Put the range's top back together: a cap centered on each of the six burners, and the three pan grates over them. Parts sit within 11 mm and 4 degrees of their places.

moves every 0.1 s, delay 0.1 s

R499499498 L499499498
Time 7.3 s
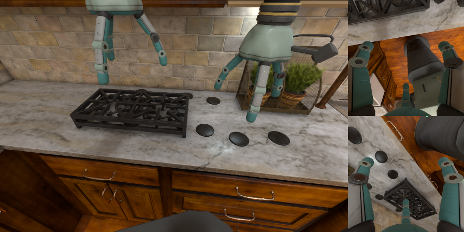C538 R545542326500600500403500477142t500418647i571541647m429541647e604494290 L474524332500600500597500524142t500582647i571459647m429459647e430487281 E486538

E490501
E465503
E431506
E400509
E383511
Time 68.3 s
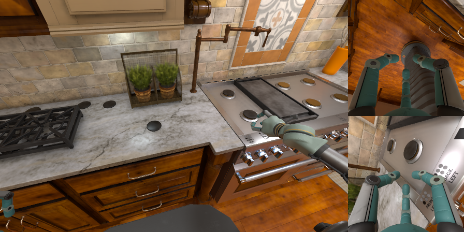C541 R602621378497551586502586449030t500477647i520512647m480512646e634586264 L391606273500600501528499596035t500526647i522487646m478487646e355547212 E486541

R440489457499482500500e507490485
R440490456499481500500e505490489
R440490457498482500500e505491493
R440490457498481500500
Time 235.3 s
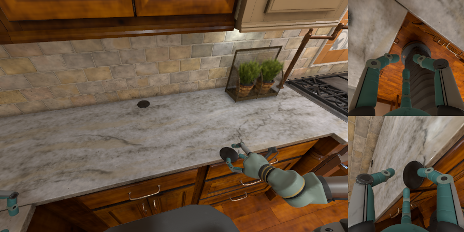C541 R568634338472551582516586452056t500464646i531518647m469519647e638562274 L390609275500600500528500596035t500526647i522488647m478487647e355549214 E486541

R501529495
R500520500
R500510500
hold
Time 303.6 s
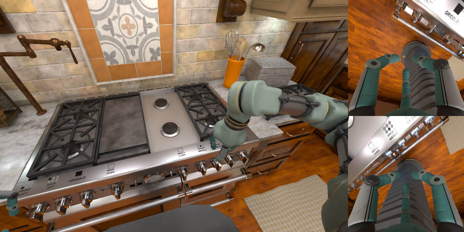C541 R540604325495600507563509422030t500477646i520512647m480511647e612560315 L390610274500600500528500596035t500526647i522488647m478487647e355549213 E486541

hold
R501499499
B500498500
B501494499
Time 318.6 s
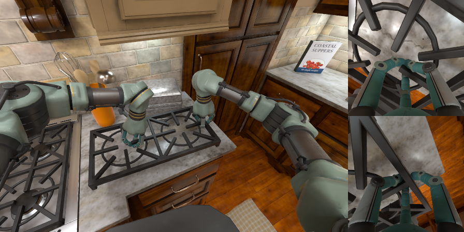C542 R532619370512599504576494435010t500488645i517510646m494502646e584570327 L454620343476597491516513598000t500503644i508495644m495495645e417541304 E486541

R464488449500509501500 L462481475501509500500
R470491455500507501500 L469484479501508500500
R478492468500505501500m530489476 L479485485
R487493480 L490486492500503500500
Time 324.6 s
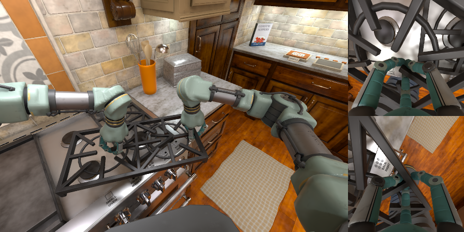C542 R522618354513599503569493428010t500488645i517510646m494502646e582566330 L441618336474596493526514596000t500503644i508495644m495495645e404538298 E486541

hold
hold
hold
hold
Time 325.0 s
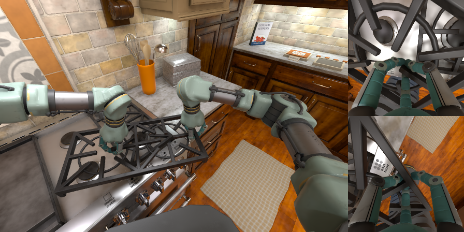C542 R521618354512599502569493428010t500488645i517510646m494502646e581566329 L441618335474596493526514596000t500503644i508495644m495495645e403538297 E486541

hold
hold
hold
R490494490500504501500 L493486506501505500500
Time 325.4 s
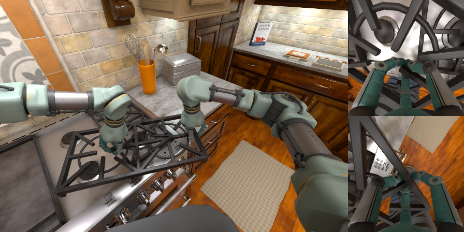C542 R522618354512599502569493428010t500488645i517510646m494502646e581566330 L441618335474596493526514596000t500503644i508495644m495495645e404538298 E486541

R480494481500509501500i469479475m532496477 L480486510501510499500
R468493471500514501500 L466486516501515499500
R459493465501517500500 L458486519501518499500
R453493462501519500500 L455487520501519500500
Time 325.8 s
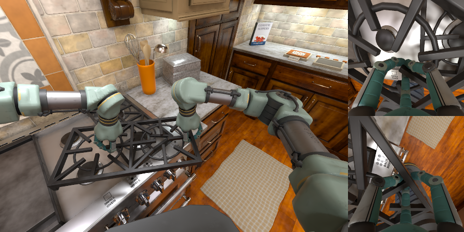C542 R514618348512599501558493419010t500488645i517510646m494503646e575563332 L432618339474597496538514591000t500503644i508495644m495495645e399537295 E486541

R450494462500519500500 L455487521502520500500
R449495462500519501500 L457487521502520500500
R448496462500519501500 L459487521501521500500
R446497462500520501500e443496504 L460487521501521500500
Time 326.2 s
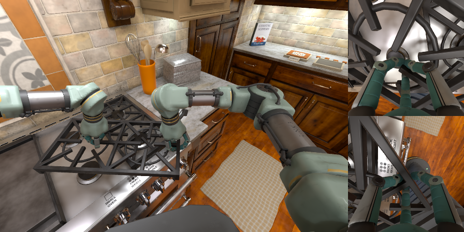C542 R499618336513599498539493408010t500488645i517510646m494503646e562559335 L417619346474597502558514580000t500503644i508495644m495495645e393537290 E486541

R443497463500520501500 L461488521501521500500
R440498464500520501500 L462489521502521500500
R438498465501520501500 L462490521501521500500
R436499466501520501500 L464491520501521500500
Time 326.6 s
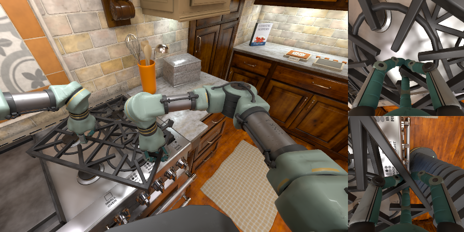C542 R480620325512599494517492402010t500488645i517510646m494503646e543558335 L403621353476597507575514565000t500503644i508495644m495495645e389539287 E486541

R435500467501520501500t501514492m532496477 L465491519501521500500
R433501468501520501500 L466491519502521501500
R431501469501520502500 L467491519502520501500
R429501471501519502500e430507471 L468492518502520501500
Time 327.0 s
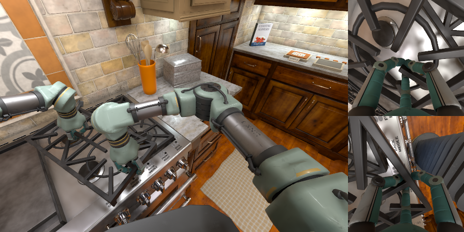C542 R459622314511599492494492400010t500488645i517510646m494503646e522557330 L390623360478597512588514546000t500503644i508495644m495495645e388542286 E486541

R430502473501519502500 L469492516501520500500
R438501477501516501500 L474491514501518500500
R450500483501513501500 L481490510501514500500
R469497489501508501500 L491487506502509501500
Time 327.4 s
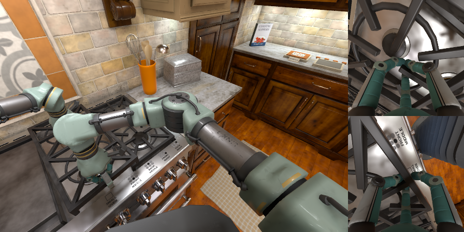C542 R438625307510599490475493403010t500488645i517511646m494503646e503559320 L380626365482597516595513528000t500503644i508495644m495495645e388547287 E486541

hold
hold
hold
hold
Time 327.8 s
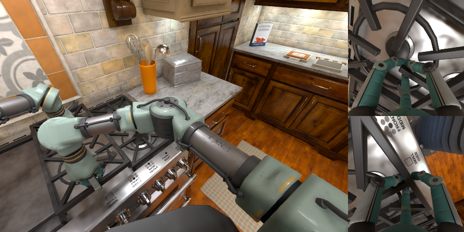C542 R434625305509599489471492405010t500488645i517511646m494503646e500560318 L378627366482597517596514524000t500503644i508495644m495495645e388548287 E486541

R501494501501500501500 L504483499
R499494501 L502485499501500501500
R498494501501500502500t501514493i468479474m531496478 L501487499500500502500
R497494501500499504500 L501489499500500503500
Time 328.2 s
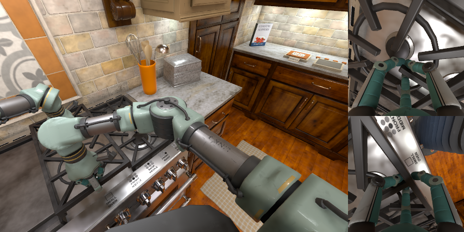C542 R433625306508599489471492405010t500488645i517511646m494503646e499560318 L377627366481597517596514524000t500503644i508495644m495495645e388548287 E486541

R498494502 L501490499500500503500
R499494502500499504500 L502491499500500503500
R499494502t501513492 L503493500
L504493500
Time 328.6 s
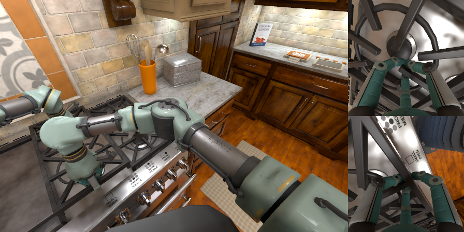C542 R432626306505599488472490405010t500488645i517511646m494503646e500561318 L376630366479597516596517524000t500503644i509495644m495495645e390550288 E486541

Rt501514492 L504493499
R500493501 L504492499502500501500
R500493502 L504491499
L504491499
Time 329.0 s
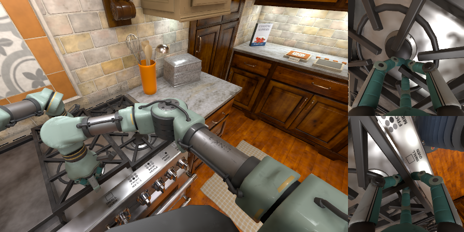C542 R432626306505599488472490405010t500488645i517511646m494503646e500561318 L376633367479596516595517524000t500503644i509495644m495495645e390552289 E486541

R500494502 L505491499
R500494502 L505492500
R499494503 L505493500
R498493504 L504494501
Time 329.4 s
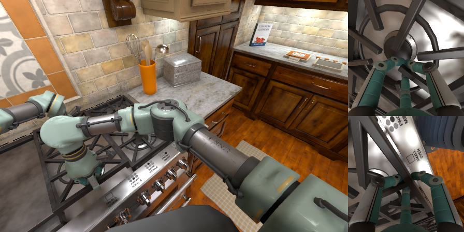C542 R431626307505599488472490405010t500487645i517511645m494503646e500561318 L375635367478596516595517524000t500503644i509495645m495495645e391554289 E486541

R498493504 L503495502
R497493504 L503496503
R498493504 L504496504
R498493504t501514492i469479476 L505495503
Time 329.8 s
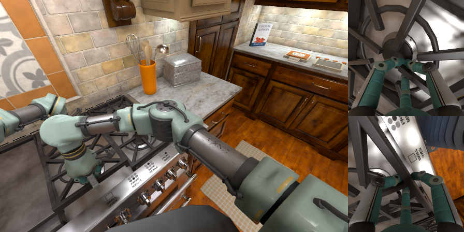C542 R430626308505599488472490405010t500487645i517511645m494503646e498562317 L375638369478596516595517524000t500503644i509494644m495495645e393557291 E486541

Rt501515491
Rt501515491 L505494500t500480487
Rt501515491 Lm526519476
Rt501515491 Lt500481487
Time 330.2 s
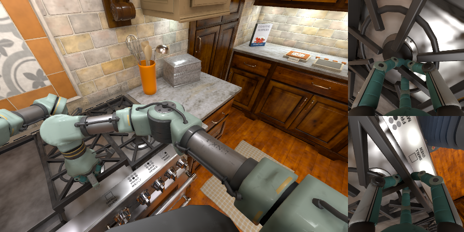C541 R430627309505599488472490405010t500487645i517511645m494503646e497562317 L374639370478596517595518524000t500502644i508494644m496494645e394558292 E486541

Rt500521487i470482480m528484475 Lt500481486i477515480
L504501499t500485490i482512486m521515483
L504499500t500495497i493504496m508506495
L505497501t500505501i503499501m497499501
L505494501t500516502i512494502m488496501
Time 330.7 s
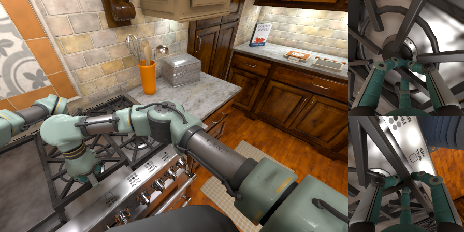C541 R429627309505599488472490405010t500487646i516510645m493502646e497562317 L374639371478596517595518524000t500503644i508494644m495493646e394559293 E486541

R500491501 L505493502t500524501i516491502m484494500
Lt500524500m486494500
R499491500 Lt500523501i507497501
Lt500520501i501500500m495498500
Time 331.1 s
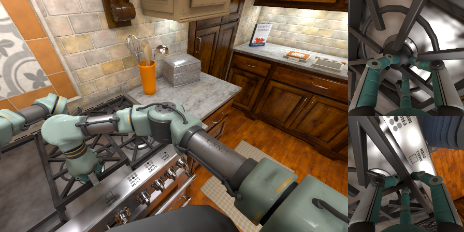C541 R430627310506599488472490404010t500487646i516510645m493501646e497563318 L374638371478596517595518524029t500520643i523486646m481489646e394559294 E486541

Lt500518503i499501500m496496501
R499490500 Lt500507503i497502499m501498500
R499491500 L509495503t500498502i492505497m507501498
R499497499 L509484503t500492499i485509493m514505494
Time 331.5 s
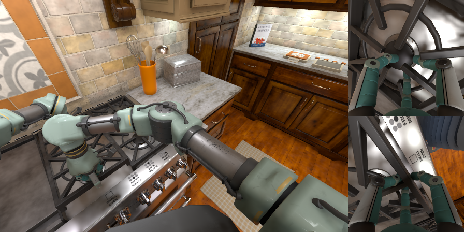C541 R430627310506599488472490404010t500487646i516510645m493501646e498563319 L374638371479596517596517524032t500524644i522487646m480491645e394559294 E486541

R500503499 L508471501t500491497i485509492m515507492
R500508499 L508459491t500507503i507496503m492495503
R500510499 L511453478t500512505i511494505m493496502
R500508499 L516462458t500510504i512493505m491498502
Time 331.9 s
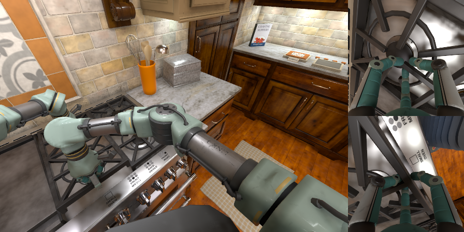C541 R430631309505599488472490404010t500487646i516510645m493502646e498566317 L376630370478596517596517524023t500521644i515492643m483489645e390550290 E486541

R500505499 L516474443t500502501i505497502m496498501
R500506499 L518482433500498499500i501499500m499500500
R500508500 L518486427499497499500m501501500
R500510500 L519487424499493498500
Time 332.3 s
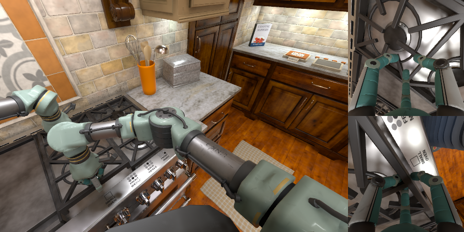C541 R430633309505599488472490404009t500488645i516510645m493501646e497568317 L380621353478596518595517525037t500526647i523487647m476486647e375540275 E486541

R500511501 L518487422499488496500
R500513501 L517487422499482494500
R500513501 L514487421498476493500
R499507500 L513487422498471492500
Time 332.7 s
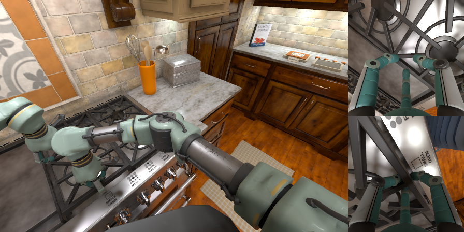C541 R430640309505599488472490404009t500488645i516509645m493501646e498572316 L386618327480597514592513538036t500526647i523487647m477487647e366536258 E486541

R500504501 L512488422498467491500
R499502500 L510489424498464490500
R499500500 L509489427498463490500
R500501500 L506492443498470491500
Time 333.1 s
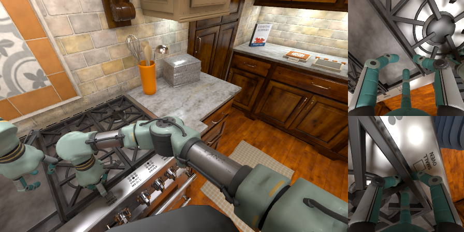C541 R430643309505599489472490404009t500488645i516509645m493500645e497574316 L389614302486599507573506568036t500526647i523487647m477487647e359538239 E486541

L504495466
hold
R500500501
L501499500499499500500
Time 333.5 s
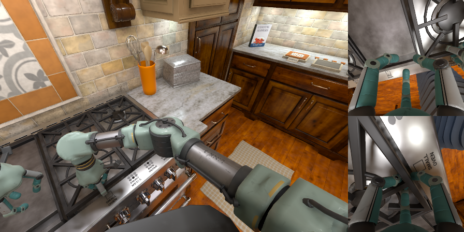C541 R430643310505599489472490404009t500488645i516509645m494500645e497574316 L390613291491600503557502582036t500526647i523487647m477487647e357541232 E486541

hold
hold
Rt500514492i479487487m521491485 L502496476499489497500
R501499501t500504498i493496497m507497496 L504493456499478494500
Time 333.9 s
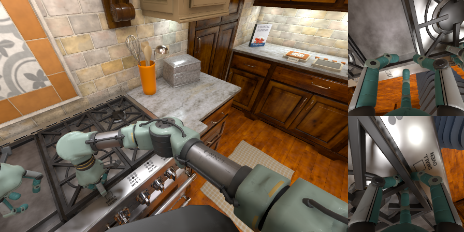C541 R430643310505599488472490404008t500488645i516510645m494500645e497574316 L390613291491600503556503582036t500526647i523487647m477487647e357541231 E486541

R502498501t500499500i501500500m499500500 L505492445499473492500
R503497501500501500500t500498500i501501500m498501500 L505492452500476493500
R503497501t500497500i502501500m498501500 L504495469500484496500
R504495501t500496499i504502500m497502499
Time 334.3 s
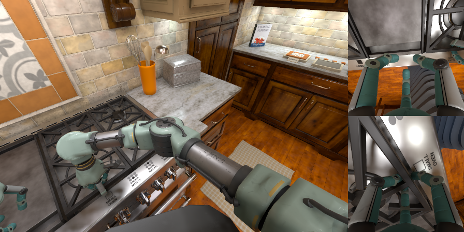C541 R430643310505599488472490405014t500486645i518511645m491502646e498574317 L392611275499600501532500595036t500526647i523487647m477487647e356547214 E486541

R504484501t500490501i509504501m487510500
R506472501i510505501m485512499
R514462503503498501500i504502501m486511499
R526461505506496501500i498499500m495504500
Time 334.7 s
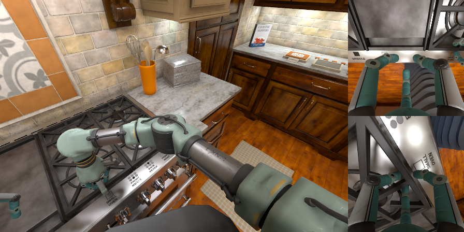C541 R431638311504599488471490405036t500476646i526515646m479511646e500569319 L392611273500600500528500596036t500526647i523487647m477487647e356548213 E486541

R544470510511494501500i495497500m501500501
R559480515514492502500i496498500m503498501
R570488518516490502500m503498501
R574491519517489502500
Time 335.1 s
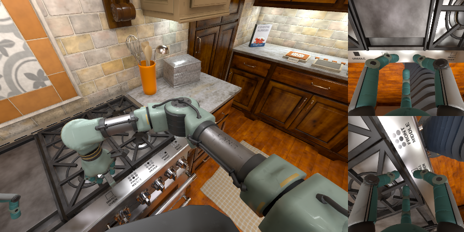C541 R445628315503600501478502402035t500475646i522513646m477513646e516562330 L392611273500600500528500596036t500526647i523487647m477487647e356548213 E486541

R575492519517489502500
R575492518517489502500
R575492518518489502500e566492514
R574492518518489502500e569495510
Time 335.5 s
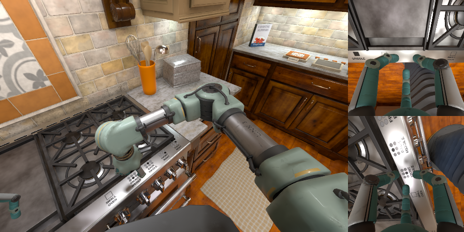C541 R469626322498598521490521403034t500475646i522513646m478512647e537557336 L392611273500600500528500596036t500526647i523487647m477487647e356548212 E486541

R574492519518489502500e573500505
R574492520518489502500e577501500
R572492523517490502500e582508493
R570493528518490502500
